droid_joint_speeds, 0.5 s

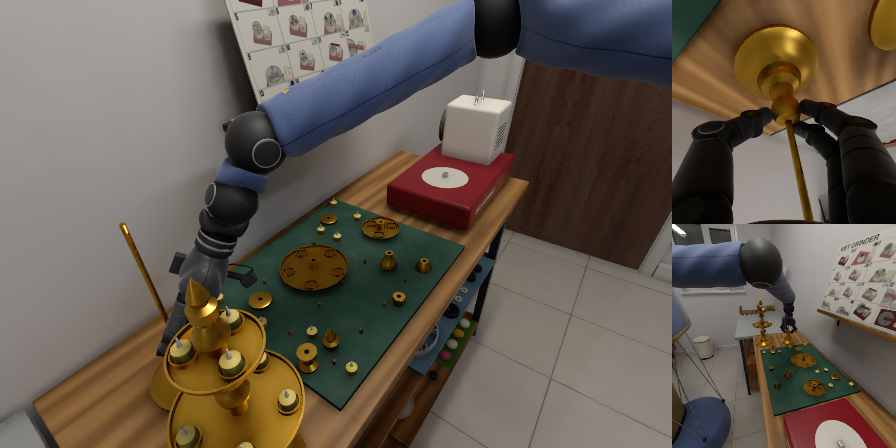R joints 93 32 -109 94 -39 3 18, 880 17 878, 22 51 -83, -74 65 20, 27, tips 0 -26 176, 15 28 178, -15 20 177. Torso joints 688. Base. Camera 421 186 1373, 47 -67 -57, -84 -55 -5

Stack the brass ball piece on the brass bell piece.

[0.00, 0.00, 0.00, 0.00, 0.00, 0.00, 0.00, 0.00, 0.000, -0.149, 0.006, 0.000, 0.139, 0.007, 0.000, 0.134, 0.006, 0.000, 0.000, 0.000, 0.000]
